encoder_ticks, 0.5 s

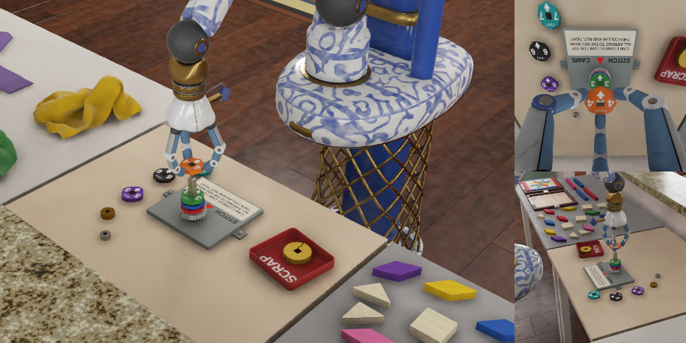R joints -6 32 -6 104 5 44 -63, 523 9 140, 1 0 -100, 49 87 1, 42, tips 0 -29 146, 26 15 146, -25 15 146. Torso joints 489. Base. Camera 1387 925 980, -62 -54 -56, -66 75 2
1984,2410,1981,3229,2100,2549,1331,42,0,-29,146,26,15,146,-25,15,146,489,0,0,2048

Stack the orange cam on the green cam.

1977,2456,1970,3236,2121,2497,1313,27,0,-21,143,15,9,142,-14,9,142,489,0,0,2048
